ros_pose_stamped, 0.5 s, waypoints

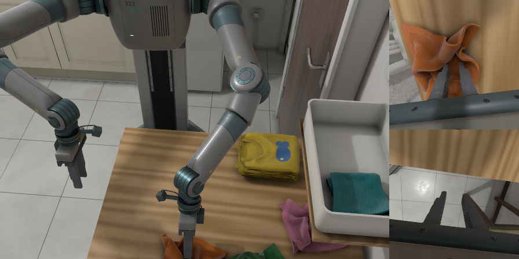R 656 -190 150, 14 -1 -99, 99 -7 14, 38. L 831 156 22, 34 -2 -94, -94 6 -34, 22. Base. Camera 1388 198 1184, -68 -2 -74, -2 100 -1
right_pose: {position: {x: 0.6558, y: -0.1898, z: 0.1498}, orientation: {x: 0.729, y: 0.681, z: 0.048, w: 0.049}}
right_gripper: {position: 0.0375}
left_pose: {position: {x: 0.8311, y: 0.1561, z: 0.0223}, orientation: {x: -0.673, y: 0.719, z: -0.127, w: 0.118}}
left_gripper: {position: 0.0222}
base: {forward: 0.0000, left: 0.0000, turn_left: 0.000}

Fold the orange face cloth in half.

right_pose: {position: {x: 0.6592, y: -0.0821, z: 0.1330}, orientation: {x: 0.730, y: 0.681, z: 0.040, w: 0.036}}
left_pose: {position: {x: 0.7169, y: 0.1577, z: 0.0179}, orientation: {x: -0.678, y: 0.724, z: -0.092, w: 0.086}}
left_gripper: {position: 0.0225}
